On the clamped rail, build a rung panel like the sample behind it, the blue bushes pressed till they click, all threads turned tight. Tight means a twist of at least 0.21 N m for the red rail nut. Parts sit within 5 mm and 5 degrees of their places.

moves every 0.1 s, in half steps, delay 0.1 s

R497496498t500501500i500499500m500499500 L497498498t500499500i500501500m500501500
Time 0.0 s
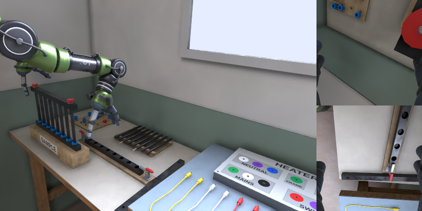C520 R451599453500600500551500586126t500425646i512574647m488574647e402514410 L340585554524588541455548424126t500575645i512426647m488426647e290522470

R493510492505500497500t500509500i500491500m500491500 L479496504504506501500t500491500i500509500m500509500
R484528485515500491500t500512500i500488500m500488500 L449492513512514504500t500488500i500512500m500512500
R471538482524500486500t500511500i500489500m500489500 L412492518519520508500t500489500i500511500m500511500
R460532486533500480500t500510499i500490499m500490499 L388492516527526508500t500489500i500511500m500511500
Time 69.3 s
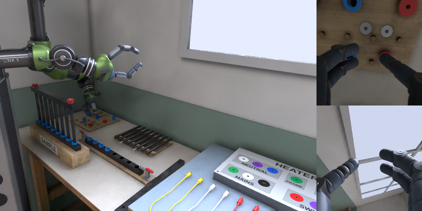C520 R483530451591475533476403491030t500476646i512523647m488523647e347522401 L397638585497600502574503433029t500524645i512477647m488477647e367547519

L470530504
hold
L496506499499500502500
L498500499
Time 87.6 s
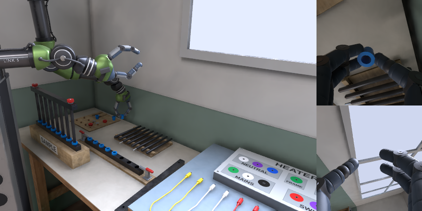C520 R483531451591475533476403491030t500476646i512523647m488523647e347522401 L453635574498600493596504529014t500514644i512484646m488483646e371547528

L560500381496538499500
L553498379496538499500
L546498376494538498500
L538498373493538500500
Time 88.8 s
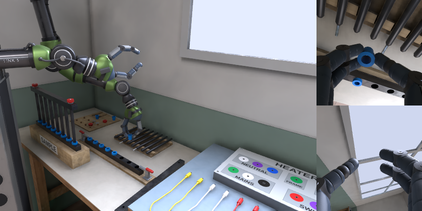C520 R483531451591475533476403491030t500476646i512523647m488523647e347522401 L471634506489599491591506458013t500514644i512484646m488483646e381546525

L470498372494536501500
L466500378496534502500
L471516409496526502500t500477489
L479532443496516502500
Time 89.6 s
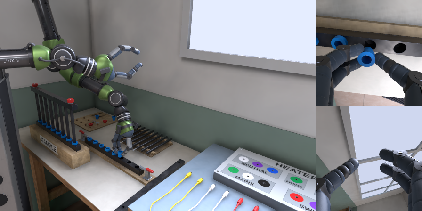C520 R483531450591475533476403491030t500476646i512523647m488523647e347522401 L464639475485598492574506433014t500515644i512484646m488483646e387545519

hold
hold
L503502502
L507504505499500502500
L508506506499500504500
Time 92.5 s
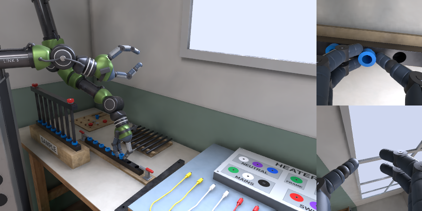C520 R483531450591475533476403491030t500476646i512523647m488523647e347522401 L465643476494600503575507434018t500517645i512482646m488481646e387545518

Lt500506500i500496500m500496500
Lt500507500i500496500m500496500
Lt500507501m500498500
Lt500506501
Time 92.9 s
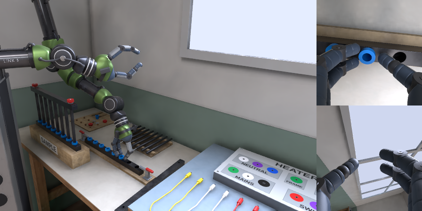C520 R483531450591475533476403491030t500476646i512523647m488523647e347522401 L465643476494600503575507434028t500522644i512478646m488477646e387545518

hold
L499494502
L499486502t500503501
L502480497498500499500t500500501
L507480490498500496500t500498500
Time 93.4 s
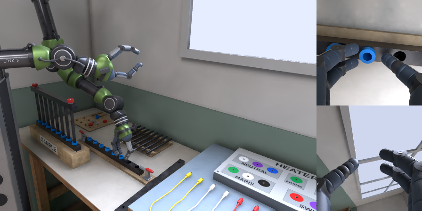C520 R483531450591475533476403491030t500476646i512523647m488523647e347522401 L465642476494600503575507434033t500527645i512477646m488477646e386545518

L510488485496500492500t500497500
L514496483495500489500
L512504486
L509508491
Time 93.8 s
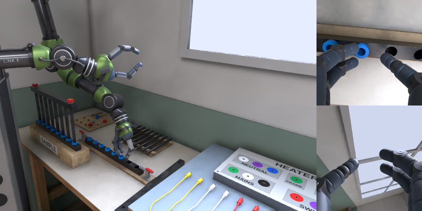C520 R483531450591475533476403491030t500476646i512523647m488523647e347522401 L467639473497600501575502434031t500525646i512477646m488477646e385545518

L502514497500500497500
L500516500
L497516500
L497520500i500500501m500500501
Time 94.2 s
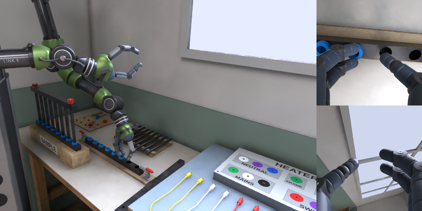C520 R483531450591475533476403491030t500476646i512523647m488523647e347522401 L468641472500600500575500434030t500524646i512477646m488477646e387545517

L497522500
L497524500
Li500501502
Lm500501502
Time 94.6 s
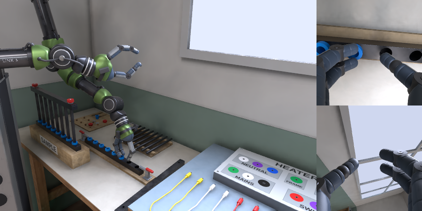C520 R482530451591474533476403491030t500476646i512523647m488523647e347522401 L469641472500600501575501434031t500524646i512476645m488476645e388544517

hold
hold
L497492508500502497500i500502503m500501503
L499464519504508498500
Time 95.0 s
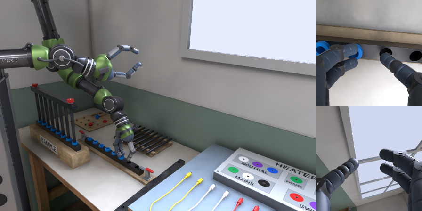C520 R482530451591474533476403491030t500476646i512523647m488523647e347522401 L468641472499600501575502434031t500524646i512476646m488477646e388544517

L506458541512518496500m500500502
L512464560521526498500i500500499m500500499
L509482575527532500500
L510486576528536498500
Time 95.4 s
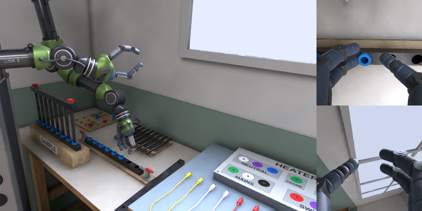C520 R483531450591475533476403491030t500476646i512523647m488523647e347522401 L470635480501599510567507426030t500524646i512478648m488477648e385545519

L511488574527538500500i500499499
L513488572527538500500
L513488572526538501500
L511486571525538503500
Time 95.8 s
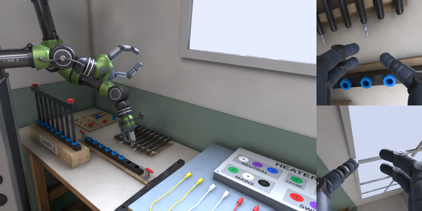C520 R483530450591475533476403491030t500476646i512523647m488523647e347522401 L472633494506596526548520415030t500524646i512477647m488477647e384545521

L511486569524540504500
L510484566523540506500
L510484563521540505500
L509484560520542507500
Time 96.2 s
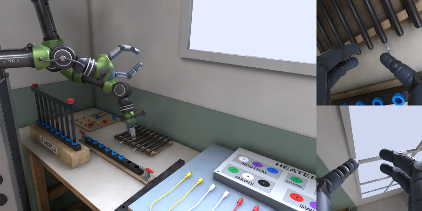C520 R483531451591475533476403491030t500476646i512523647m488523647e347522401 L474630506511592538525534409030t500524646i512477647m488477647e385545522

L507484559517542507500
L507484556516542509500
L505484555514542508500
L504484554513544509500
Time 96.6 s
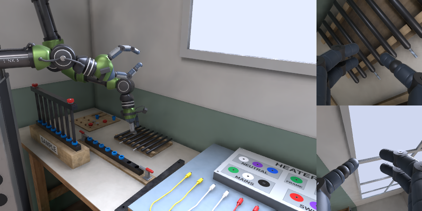C520 R483531451591475533476403491030t500476646i512523647m488523647e347522401 L476628517518588543499544410030t500524646i512477647m488477647e385545523

L502484550510544510500
L499486546509544511500
L497486542506544512500
L496486541505544511500
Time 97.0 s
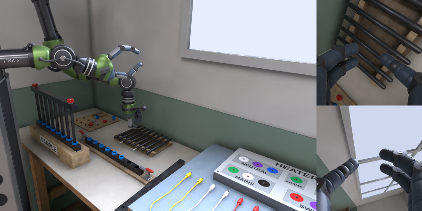C520 R483531451591475533476403491030t500476646i512523647m488523647e347522401 L477625526525587543472549417030t500524646i512477647m488477647e385545525

L492486539502544511500
L491488538501544513500
L489488534501544513500
L490488535499544512500
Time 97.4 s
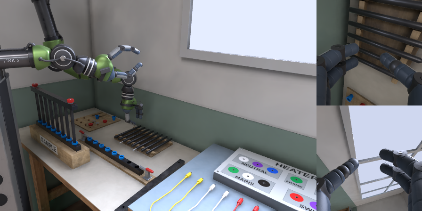C520 R483531451591475533476403491030t500476646i512523647m488523647e347522401 L476623533530589536447546429030t500524646i512477647m488477647e385545526

L489490536499544509500
L490494539497544508500
L488496541498546506500
L489498544499546504500
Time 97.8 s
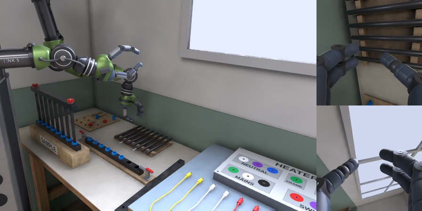C520 R483531451591475533476403491030t500476646i512523647m488523647e347522401 L474621539533591526427542446030t500524646i512477647m488477647e384546527

L489500546500546503500
L488504548500546503500
L487506550502546501500
L488508552503546500500
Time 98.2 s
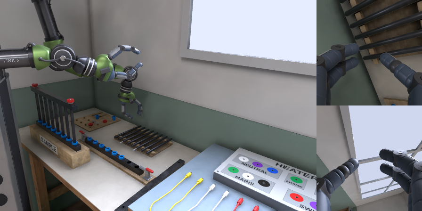C520 R483531451591475533476403491030t500476646i512523647m488523647e347522401 L473622548538591515414540470030t500524646i512477647m488477647e384546529

L485510556506546499500
L483512556507546500500
L480514557510544500500
L480516557510544500500
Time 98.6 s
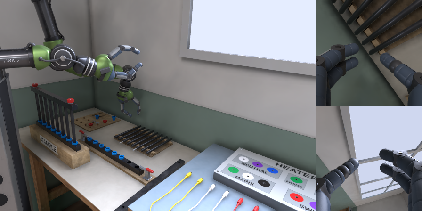C520 R483531451591475533476403491030t500476646i512523647m488523647e347522401 L470624557541591506409541497030t500524646i512477647m488477647e383546530

L479518558513544499500
L476518559513544502500
L473518556515544503500
L469518554515544506500
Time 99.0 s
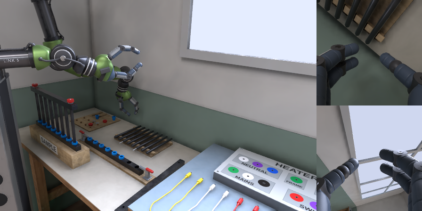C520 R483531451591475533476403491030t500476646i512523647m488523647e347522401 L466627568541591501412540525030t500524646i512477647m488477647e382546532

L466518552514544508500
L462518551513542509500
L458516549514542512500
L455516547514542515500
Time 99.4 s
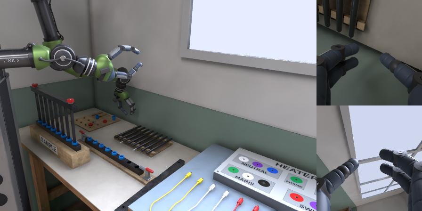C520 R483531451591475533476403491030t500476646i512523647m488523647e347522401 L460630577537593497421533551030t500524646i512477647m488477647e381546532

L452516547513542516500
L449516545512540518500
L447514544511540520500
L447514544511540520500
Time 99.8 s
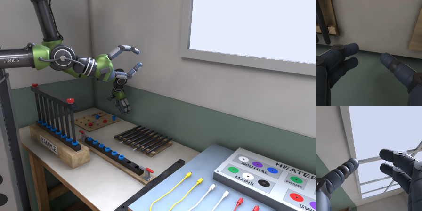C520 R483531451591475533476403491030t500476646i512523647m488523647e347522401 L451634586526596496434521572030t500524646i512477647m488477647e380546533

L445512544509538521500
L443512543511538522500
L441510542510538524500
L444512539510536524500
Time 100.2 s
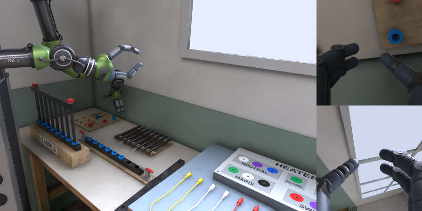C520 R483531451591475533476403491030t500476646i512523647m488523647e347522401 L441636594512599497452509588030t500524646i512477647m488477647e379546533

L457526531506528519500
L470540518504518512500
L486534510503508507500
hold
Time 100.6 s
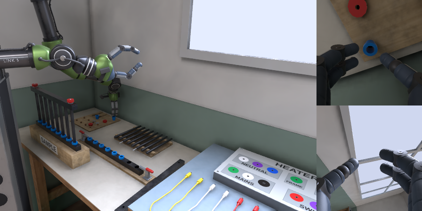C520 R483531451591475533476403491030t500476646i512523647m488523647e347522401 L433641599500600499467501594030t500524646i512477647m488477647e379546535

hold
hold
hold
hold
L498510499
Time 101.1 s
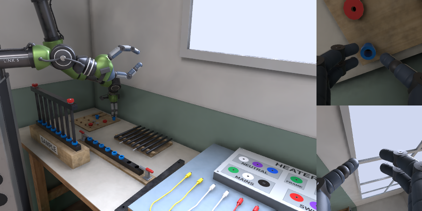C520 R483531451591475533476403491030t500476646i512523647m488523647e347522401 L433643600500600500467500594030t500524646i512477647m488477647e380546535

L498522499501502498500
L500526500
L500522500
L500514500
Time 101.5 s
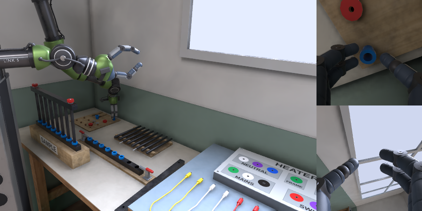C520 R483531451591475533476403491030t500476646i512523647m488523647e347522401 L433646600500600500468500595030t500524646i512477647m488477647e381545536

L498506499
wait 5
L498498499
hold
hold
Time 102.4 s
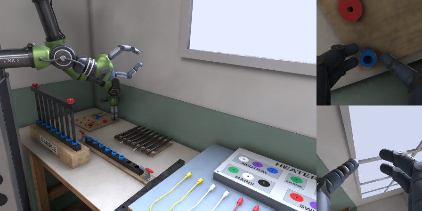C520 R483531451591475533476403491030t500476646i512523647m488523647e347522401 L433647600500600500468500595030t500524646i512477647m488477647e382545537

hold
Lt500491500i500508500m500509500
Lt500496499i500502500m500503499
Lt500487495i500509497m500511496
Lt500494500i500505500m500506500
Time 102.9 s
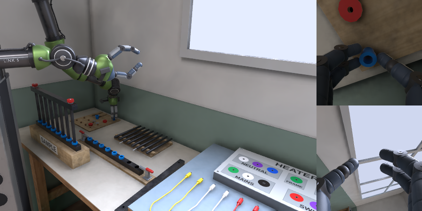C520 R483531451591475533476403491030t500476646i512523647m488523647e347522401 L433647600500600500468500595021t500519645i512481647m488481647e382545537

Lt500502501i500504501m500499501
Lt500496499i500503500m500505499
Lt500484492i500511495m500514494
Lt500473485i500518491m500521490
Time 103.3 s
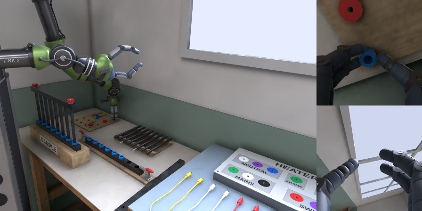C520 R483531451591475533476403491030t500476646i512523647m488523647e347522401 L433647600500600500468500595017t500518645i512484647m488482647e382545537

L500482497m500521490
L500452497t500475487i500518492m500524489
L505432479500506500500t500479491i500515494m500524490
L514432449498518499500t500485495i500511496m500520492
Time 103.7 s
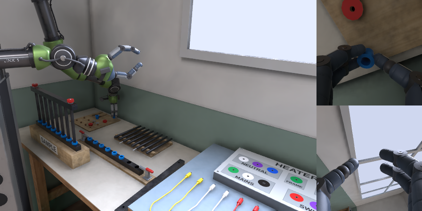C520 R483531451591475533476403491030t500476646i512523647m488523647e347522401 L433643599500600500468500595013t500514642i512486645m488481647e380546536

L524450414497528498500t500483493i500513495m500522491
L532472393495536497500t500479490i500515494m500524490
L534490382495540497500t500476488i500517493m500525489
L536498379495542497500
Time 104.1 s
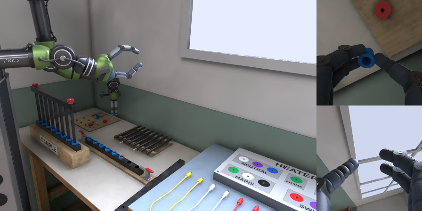C520 R483531451591475533476403491030t500476646i512523647m488523647e347522401 L438634584501600499485502599013t500515644i512487645m488482647e371547528

L536500379496542495500
L538500380496542495500m500526488
L536500379493542495500
L537500377493542495500
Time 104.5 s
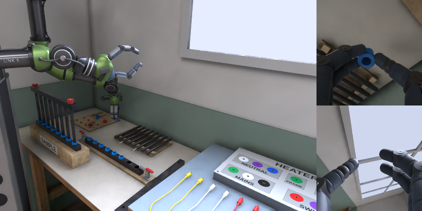C520 R483531451591475533476403491030t500476646i512523647m488523647e347522401 L444634563503600497512503599013t500514643i512487645m488482647e364547525

L537500377493542495500
L539500378495542497500
L539500378495542497500
L539500378493542495500
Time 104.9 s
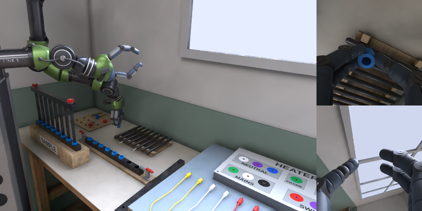C520 R483531451591475533476403491030t500476646i512523647m488523647e347522401 L451634541503600493537505593013t500514643i512487645m488482647e362547526

L539500378493542495500
L539500378493542495500
L537500377495542497500
L539498378495542497500
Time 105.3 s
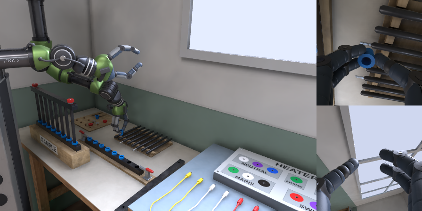C520 R483531451591475533476403491030t500476646i512523647m488523647e347522401 L458634519503599490560506580013t500514643i512487645m488482647e366547527

L537500377495540497500
L539498378493540495500
L538498380493542495500
L538498380493542495500
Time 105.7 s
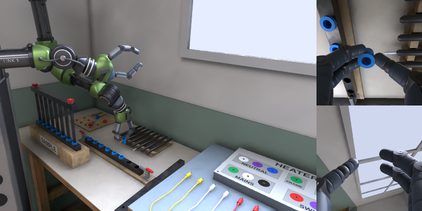C520 R483531450591475533476403491030t500476646i512523647m488523647e347522401 L465634496502599487578506562013t500514643i512487645m488482647e374547524

L538500380495542497500
L538500380495542497500
L531510400495534497500
L520528433497524498500
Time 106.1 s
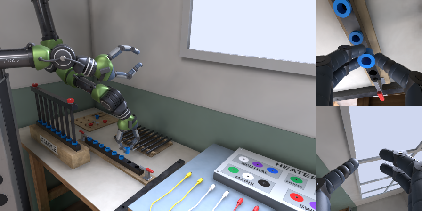C520 R483531450591475533476403491030t500476646i512523647m488523647e347522401 L472634475501599484592506539013t500514643i512487645m488482647e385545517

L507534466
L502522487
Lt500479490i500514495m500525489
Lt500485494i500509497m500520491
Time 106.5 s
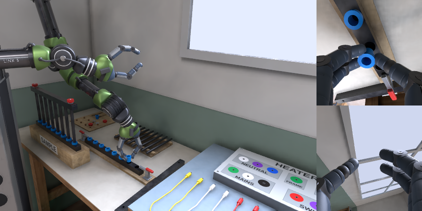C520 R483531450591475533476403491030t500476646i512523647m488523647e347522401 L474639468500599483595506532013t500514644i512487645m488482647e392543512

hold
Li500510496
L499500502t500484493
hold
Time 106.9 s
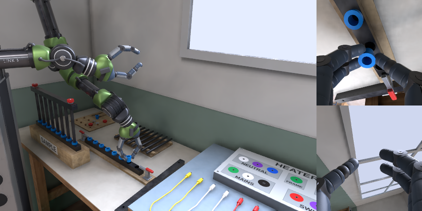C520 R483531450591475533476403491030t500476646i512523647m488523647e347522401 L474639468500599483595506532014t500515644i512486646m488483646e392543512

L498504506497502500500
L499506509494502501500
L498508510
L498508506
L498506503
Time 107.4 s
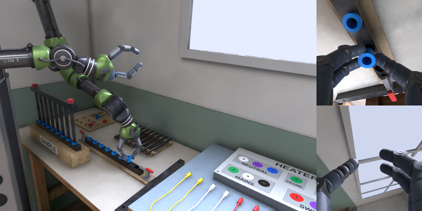C520 R483531450591475533476403491030t500476646i512523647m488523647e347522401 L474640469499598481595507531014t500515644i512486646m488483646e392543513

L499504502
L499502502
L499502504
L498502506
